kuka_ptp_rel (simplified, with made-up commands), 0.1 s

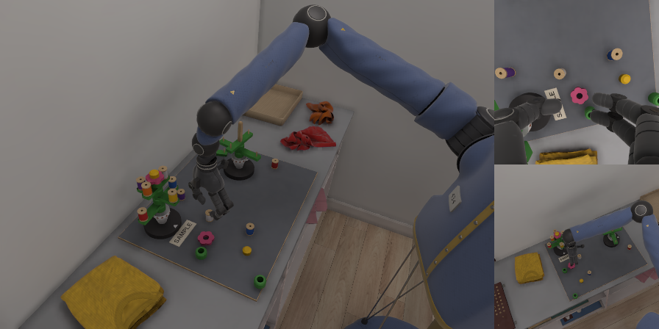R joints 113 23 -121 95 -67 19 14, 814 -100 135, -1 0 -100, -83 56 1, 45, tips 0 -35 159, 15 33 160, -15 33 160. Torso joints 624. Base. Camera 595 651 987, 10 -75 -65, -98 -17 4

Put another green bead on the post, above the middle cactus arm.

PTP_REL {A1 -0.94, A2 -1.51, A3 0.47, A4 -0.71, A5 0.53, A6 -0.63, A7 1.78}
GRIP(45.6)
